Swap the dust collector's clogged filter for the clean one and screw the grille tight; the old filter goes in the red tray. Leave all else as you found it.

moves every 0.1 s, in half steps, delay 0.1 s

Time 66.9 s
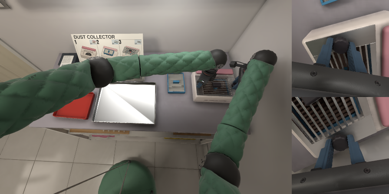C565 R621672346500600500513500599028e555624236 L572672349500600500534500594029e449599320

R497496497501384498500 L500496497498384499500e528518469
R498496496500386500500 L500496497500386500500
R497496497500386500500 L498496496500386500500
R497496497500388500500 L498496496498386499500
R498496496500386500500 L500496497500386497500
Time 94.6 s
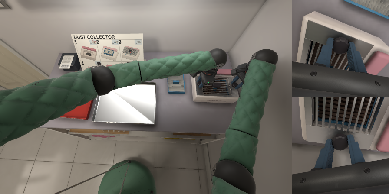C565 R621671345500600500450500587028e563622231 L572672349500600500472500596028e449605315

R498496496500382500500 L500494497500380497500
R500496497500380500500 L500494497500380500500
R500496497500382500500 L500494497500380500500
R500496497500382500500 L500498497500382497500e531518463
R500496497500380500500 L501498496500380497500
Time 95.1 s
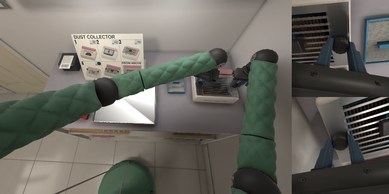C565 R621671345500600500400500492028e576617225 L572671349500600500401500516028e452613306

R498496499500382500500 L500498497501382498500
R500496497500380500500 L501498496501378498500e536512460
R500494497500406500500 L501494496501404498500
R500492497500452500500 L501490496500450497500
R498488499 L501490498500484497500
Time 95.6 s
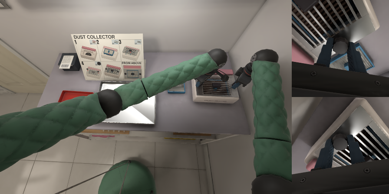C565 R621671345500600500442500418028e584611222 L572671349500600500425500434028e455618297

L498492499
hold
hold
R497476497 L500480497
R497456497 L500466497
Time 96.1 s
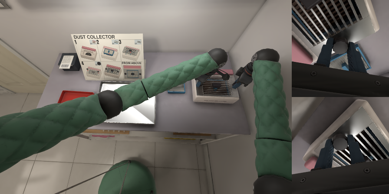C565 R621668345500600500442500418028e584611222 L572670349500600500426500433028e455618297

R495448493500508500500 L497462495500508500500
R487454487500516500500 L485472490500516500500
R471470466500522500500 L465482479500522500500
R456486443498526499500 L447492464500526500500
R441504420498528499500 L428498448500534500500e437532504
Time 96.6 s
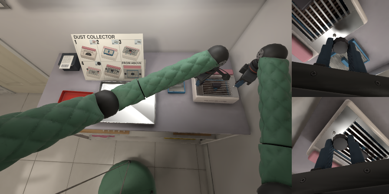C565 R616660338501600500431501428028e585615214 L566664344500600501416501446028e447622298

R432514410500528500500 L416504438499538502500e422534506
R430524406499530502500 L415516437499542502500e419532503
R435530409499532502500 L422528440497544500500e425526500
R443548424499530502500 L439546455497542500500
R456564443499530502500 L459562471499540502500
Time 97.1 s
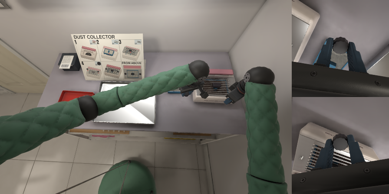C565 R599667315500600501413501450028e578631191 L546670329501600500402501481028e424631298

R474578468499528502500 L480572486499536502500
R489584485500524500500 L493574496500530500500
R495574496500518500500 L498564499500524500500
R497556497501514498500 L497548497501516498500
R497538497501508498500 L497532497500508497500
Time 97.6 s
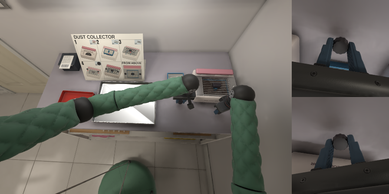C565 R596687311500600500405500469028e570637186 L544688328500600500400500507028e420633297

R495528496 L494524498
L497510497
R498502499 L498502499
hold
hold
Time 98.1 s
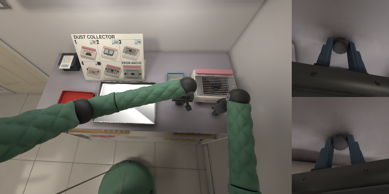C565 R596691310500600500405500470028e569638186 L544692327500600500400500508028e420633296

hold
hold
R497498500500500500520 L498496499500500500520
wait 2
R498498499
hold
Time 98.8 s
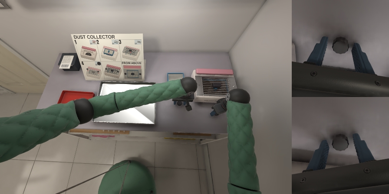C565 R596692310500600500405500470048e569638186 L544692327500600500400500508048e420633296

hold
R498484499 L496488499
R498468499 L497470500e510488513
R497446500500504500500 L499460502e509486518
R496428499500510500500 L499460504
R497420503498516499500 L497452513
